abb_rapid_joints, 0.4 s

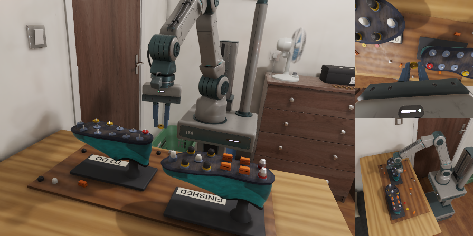R joints 21 19 15 103 -6 58 -19, 530 -72 1039, 1 0 -100, 25 -97 0, 19. Torso joints 517. Base. Camera 1203 183 1334, -89 -27 -36, -31 95 6
MoveAbsJ [20.7,19.2,14.6,103.3,-5.5,57.9,-18.6], vmax, fine, tool0;
g_MoveTo 19.4;
Set_torso [517.1];
Set_base [0.0,0.0,0.0];

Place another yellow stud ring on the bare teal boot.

MoveAbsJ [28.4,26.5,11.4,88.7,-5.4,65.1,-30.1], vmax, fine, tool0;
g_MoveTo 0.1;
Set_base [-0.1,0.0,0.0];
